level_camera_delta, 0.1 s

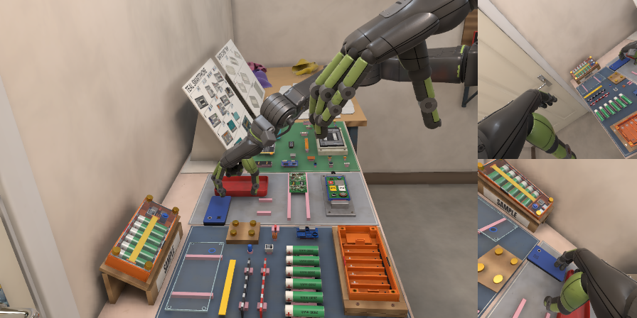R -37 476 848, 0 100 -1, -99 1 11, 61, tips 15 10 124, 24 85 125, 6 86 125, -10 40 66, -21 39 59. L 139 154 411, 0 100 0, 99 0 -12, 96, tips 15 12 123, 21 -106 124, 4 -106 125, -13 -107 122, -28 -104 102. Base. Camera 1368, -3 42 91, 100 7 0

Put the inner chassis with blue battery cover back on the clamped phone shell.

R461505491500500501501t500498500i500500500m500500500r500500501l500500501 L500500499500500500500 B500500500
